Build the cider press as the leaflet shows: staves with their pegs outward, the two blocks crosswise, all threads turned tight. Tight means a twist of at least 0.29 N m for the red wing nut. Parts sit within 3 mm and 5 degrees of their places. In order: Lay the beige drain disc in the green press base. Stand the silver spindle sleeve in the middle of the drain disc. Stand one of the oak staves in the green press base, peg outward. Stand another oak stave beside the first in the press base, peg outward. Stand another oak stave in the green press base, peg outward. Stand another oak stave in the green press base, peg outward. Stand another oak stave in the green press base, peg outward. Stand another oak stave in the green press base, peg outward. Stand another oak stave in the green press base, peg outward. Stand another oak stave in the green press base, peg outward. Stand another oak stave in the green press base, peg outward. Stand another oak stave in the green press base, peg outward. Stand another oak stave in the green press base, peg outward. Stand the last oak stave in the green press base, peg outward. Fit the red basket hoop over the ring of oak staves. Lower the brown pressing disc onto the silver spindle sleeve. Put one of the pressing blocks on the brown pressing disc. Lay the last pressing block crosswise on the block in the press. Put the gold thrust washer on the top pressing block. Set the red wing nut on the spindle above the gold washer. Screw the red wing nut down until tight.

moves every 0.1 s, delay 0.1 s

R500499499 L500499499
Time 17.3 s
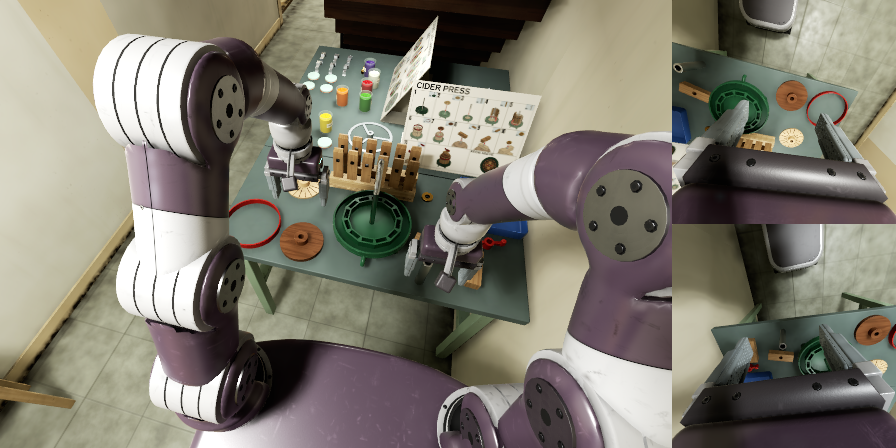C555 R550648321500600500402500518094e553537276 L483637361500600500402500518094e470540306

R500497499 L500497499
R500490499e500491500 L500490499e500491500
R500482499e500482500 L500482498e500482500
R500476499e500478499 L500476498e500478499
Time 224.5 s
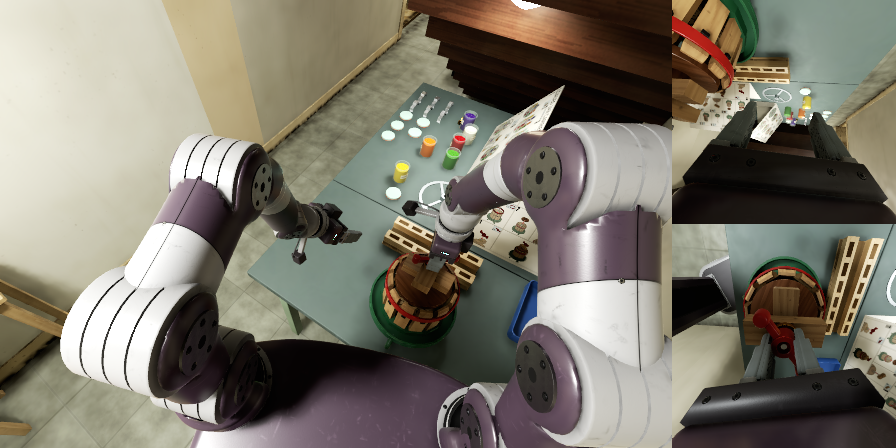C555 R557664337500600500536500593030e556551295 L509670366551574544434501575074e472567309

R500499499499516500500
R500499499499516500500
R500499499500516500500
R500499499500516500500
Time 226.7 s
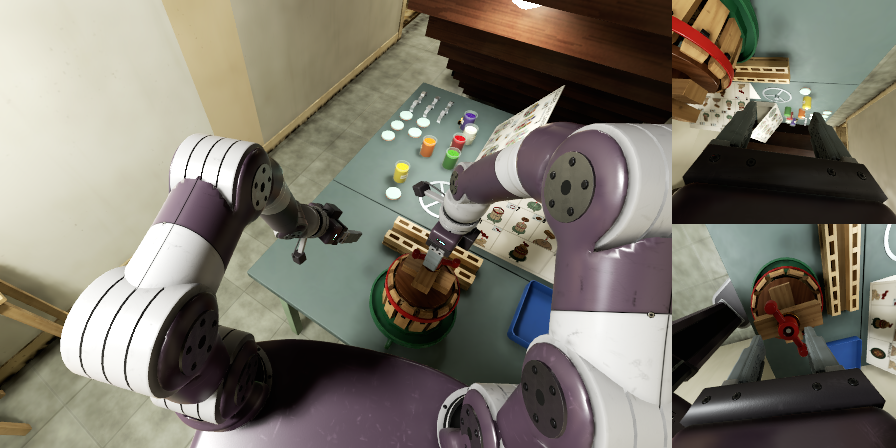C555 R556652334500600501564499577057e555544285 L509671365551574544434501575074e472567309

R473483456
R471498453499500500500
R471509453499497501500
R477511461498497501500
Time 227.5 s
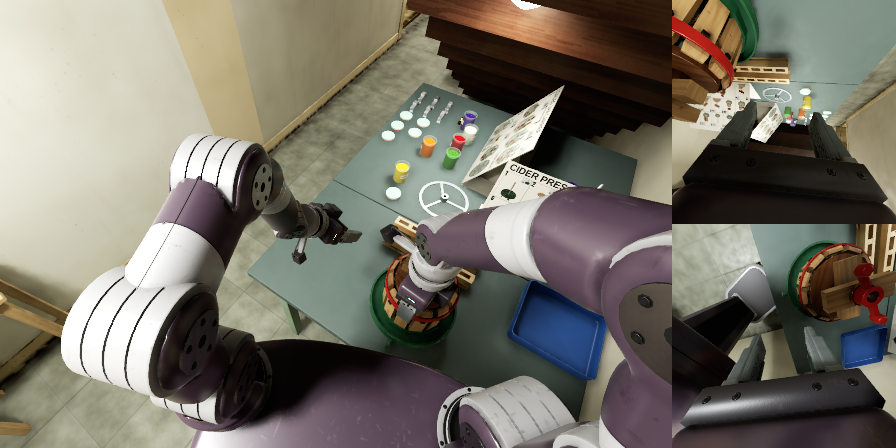C555 R538647305501600501564498577057e551537262 L509670366551574544434501575074e472567309

hold
hold
hold
hold
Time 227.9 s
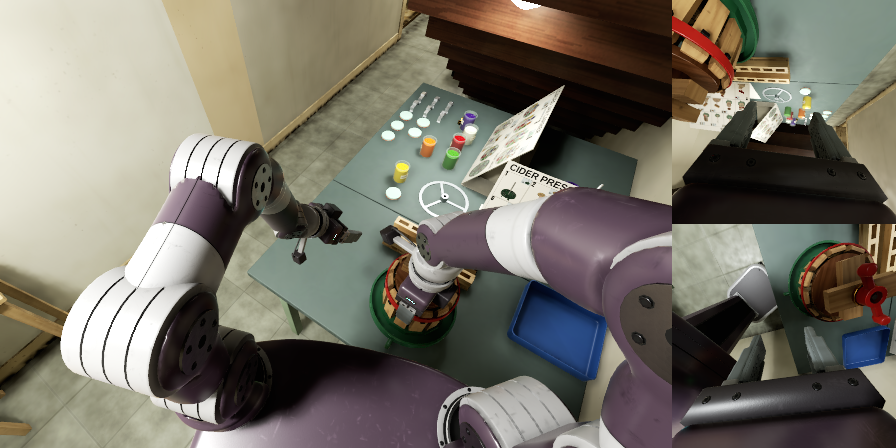C555 R538647305500600500563499577057e552537262 L509670366551574544434501575074e472567309

hold
hold
hold
hold
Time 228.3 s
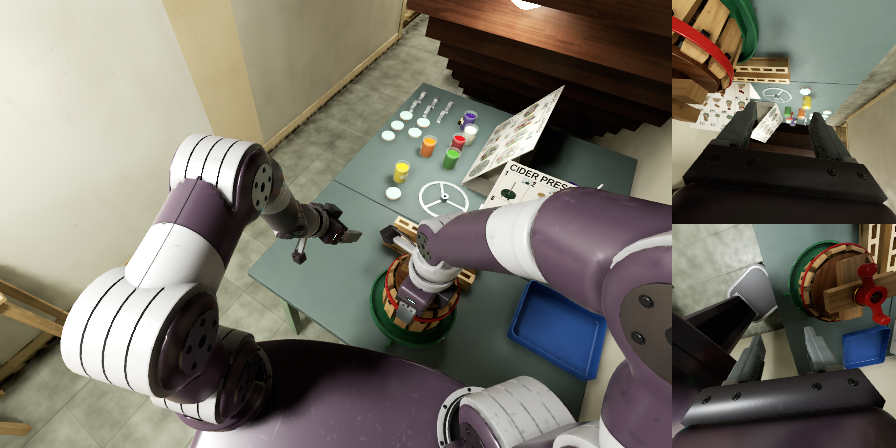C555 R538647305500600500563500577057e552537262 L509670366551574544434501575074e472567309

hold
hold
hold
hold
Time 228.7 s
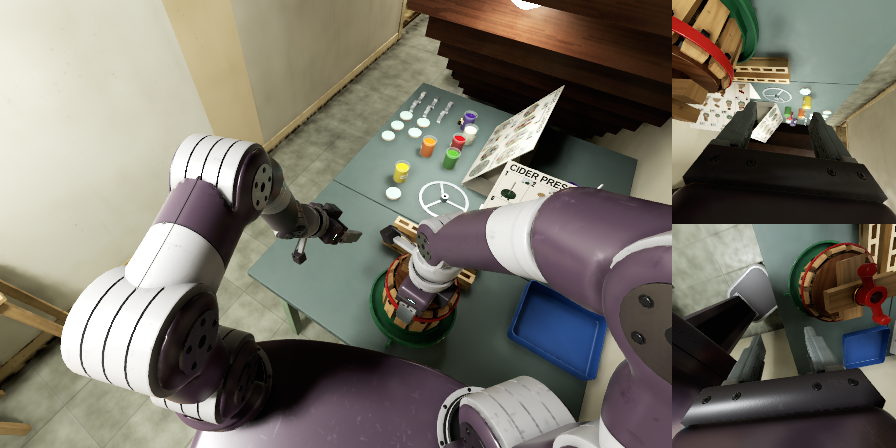C555 R538647305500600500563500577057e552537262 L509670366551574544434501575074e472567309

done
